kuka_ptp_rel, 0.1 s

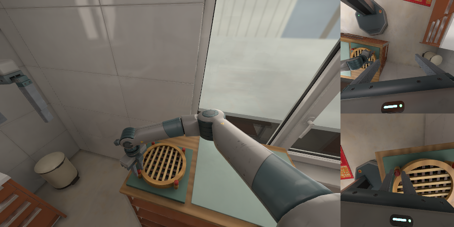R joints 79 -3 -102 86 -101 77 36, 518 143 86, 0 0 -100, 82 -57 0, 31. L joints 128 67 -99 109 113 -110 45, 475 426 499, 0 0 -100, 0 100 0, 128. Torso joints 799. Base. Camera 143 -3 739, 80 -6 -59, -7 -100 0

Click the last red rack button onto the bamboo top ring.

; hold
